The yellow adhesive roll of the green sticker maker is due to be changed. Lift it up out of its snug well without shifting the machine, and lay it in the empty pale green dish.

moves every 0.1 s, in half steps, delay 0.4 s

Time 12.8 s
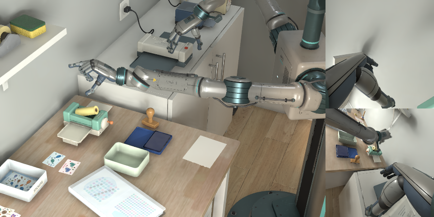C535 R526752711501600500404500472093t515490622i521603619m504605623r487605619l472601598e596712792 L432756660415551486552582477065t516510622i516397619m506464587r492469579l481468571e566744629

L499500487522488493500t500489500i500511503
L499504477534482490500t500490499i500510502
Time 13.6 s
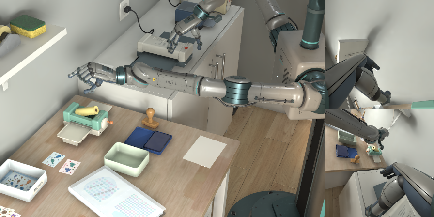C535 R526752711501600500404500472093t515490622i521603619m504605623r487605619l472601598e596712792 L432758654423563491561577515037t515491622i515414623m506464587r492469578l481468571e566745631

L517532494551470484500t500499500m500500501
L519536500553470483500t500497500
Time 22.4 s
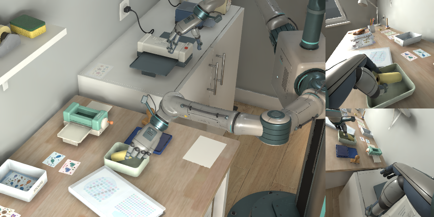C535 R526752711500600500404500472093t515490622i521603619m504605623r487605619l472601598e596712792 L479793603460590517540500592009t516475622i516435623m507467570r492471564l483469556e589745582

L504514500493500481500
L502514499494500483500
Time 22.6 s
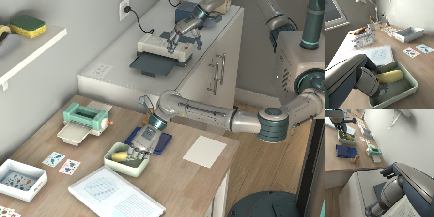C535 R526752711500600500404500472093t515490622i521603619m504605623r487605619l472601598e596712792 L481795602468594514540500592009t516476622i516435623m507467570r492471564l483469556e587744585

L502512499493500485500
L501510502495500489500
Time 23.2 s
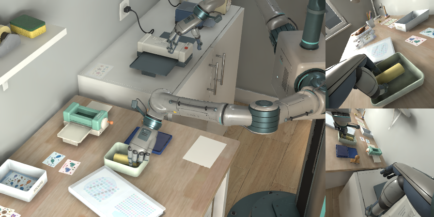C535 R526752711501600500404500472093t515490622i521603619m504605623r487605619l472601598e596712792 L482799601485599506540500592009t517476622i516435623m507467570r492471564l483469556e582742591

hold
hold
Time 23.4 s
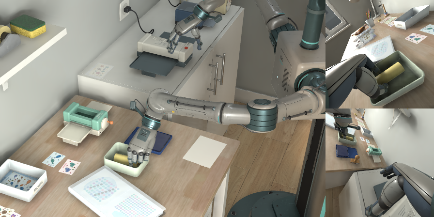C535 R526752711500600500404500472093t515490622i521603619m504605623r487605619l472601598e596712792 L482800601488599505540500592009t517476622i516435623m507467570r492471564l483469556e581742592

Lt500491498i500507499r500500499
Lt501500500i500499500r500501500
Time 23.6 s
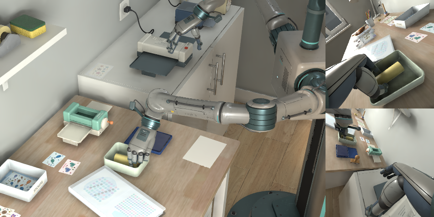C535 R526752711501600500404500472093t515490622i521603619m504605623r487605619l472601598e596712792 L482800601488599505540500592009t517476622i516435623m507467570r492471564l483469556e581742593

Lt500502500i500498500r499500500
Lt500504500i500496501r500500499
Lt499506499i500491500m500500503r500500503l500500502
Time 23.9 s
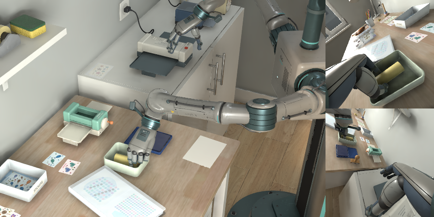C535 R526752711501600500404500472093t515490622i521603619m504605623r487605619l472601598e596712792 L482800601488599505540500592009t517476622i516435623m507467570r492471564l483469556e581742593

Lt499504500m500499510r500500505l500501506
Lt499500500i500495500m500499507r499498509l499500507
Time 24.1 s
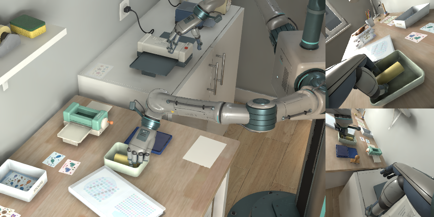C535 R526752711501600500404500472093t515490622i521603619m504605623r487605619l472601598e596712792 L482800601488599505540500592012t517477622i516434623m507467570r492472565l483469557e581742593

Lt499497500m500497510l499499509
Li499500500m500498507r500499505l500499507
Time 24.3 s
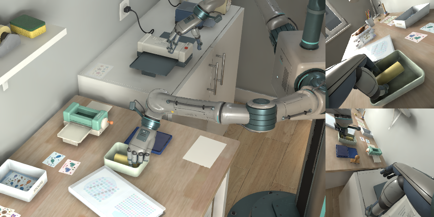C535 R526752711501600500404500472093t515490622i521603619m504605623r487605619l472601598e596712792 L482800601488599505540500592016t517480622i516431623m507467571r492472565l483469557e581742593

Lm500498507r500499503l500499502
L500496500r500499503l500499502
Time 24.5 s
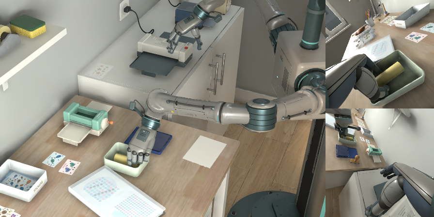C535 R526752711501600500404500472093t515490622i521603619m504605623r487605619l472601598e596712792 L482800601488599505540500592021t516482622i516426623m507467577r492471570l483470561e581742593

L500490500m499499503l500499502
L500478500l500499504
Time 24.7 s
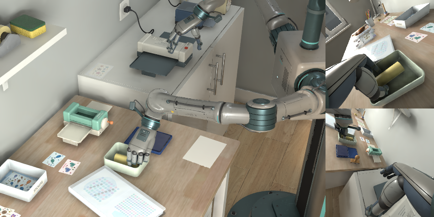C535 R526752711501600500404500472093t515490622i521603619m504605623r487605619l472601598e596712792 L482800601488599505540500592019t516479622i515426623m507465582r492470574l482469566e581742593

L500464500r500500501
L506444498t499509500i500491500
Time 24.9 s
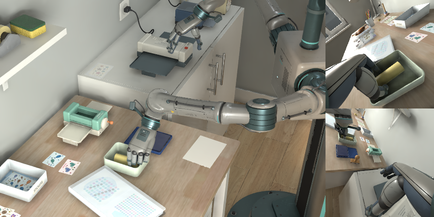C535 R526752711501600500404500472093t515490622i521603619m504605623r487605619l472601598e596712792 L482800601488599505540500592019t515479622i515425623m507464585r492469576l482468567e581742593

L516420495t499511500i500489500e517468489
L526408488e521464484
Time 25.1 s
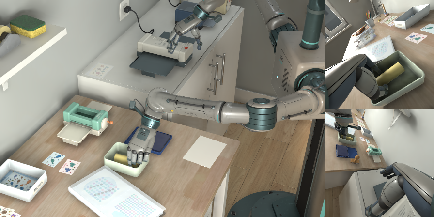C535 R526752711501600500404500472093t515490622i521603619m504605623r487605619l472601598e596712792 L482798601488599505540500592019t515479622i515426623m506464587r492469577l482468569e581741593

L532408487e527460483
L532422487t500502500i500499500e526464485
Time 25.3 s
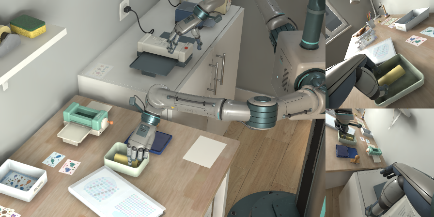C535 R526752711501600500404500472093t515490622i521603619m504605623r487605619l472601598e596712792 L483792601488599505540500592022t515481622i515424623m506464587r492469578l482468570e581738592

L522444490e520476490
L513468494
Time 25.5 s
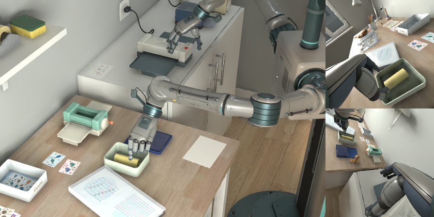C535 R526752711501600500404500472093t515490622i521603619m504605623r487605619l472601598e596712792 L485782600488599505540500592034t515488622i515416623m506464587r492469578l482468570e584735591

hold
hold
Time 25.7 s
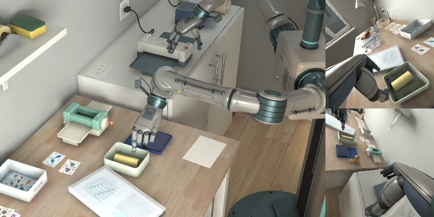C535 R526752711501600500404500472093t515490622i521603619m504605623r487605619l472601598e596712792 L489773598488599505540500592035t514490622i515415623m506464587r492469578l482468570e587731589

hold
L500500500
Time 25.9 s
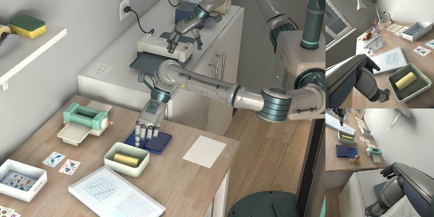C535 R526752711500600500404500472093t515490622i521603619m504605623r487605619l472601598e596712792 L490769598488599505540500592036t515490622i515415623m506464587r492469578l482468570e589729588

hold
hold
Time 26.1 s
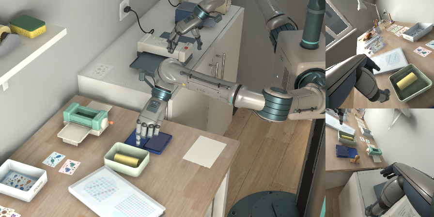C535 R526752711501600500404500472093t515490622i521603619m504605623r487605619l472601598e596712792 L490769598488599505540500592036t515490622i515415623m506464587r492469578l482468570e589729588

hold
hold
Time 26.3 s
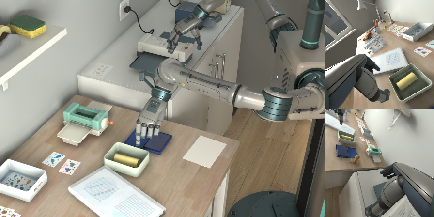C535 R526752711501600500404500472093t515490622i521603619m504605623r487605619l472601598e596712792 L490769598488599505540500592036t515490622i515415623m506464587r492469578l482468570e589729588

hold
hold
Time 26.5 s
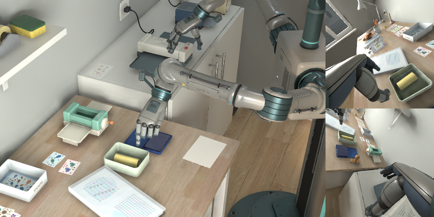C535 R526752711501600500404500472093t515490622i521603619m504605623r487605619l472601598e596712792 L490769598488599505540500592036t515490622i515415623m506464587r492469578l482468570e589729588

hold
hold
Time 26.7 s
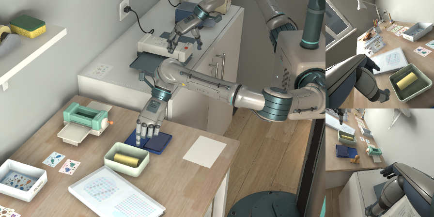C535 R526752711501600500404500472093t515490622i521603619m504605623r487605619l472601598e596712792 L490769598488599505540500592036t515490622i515415623m506464587r492469578l482468570e589729588

done
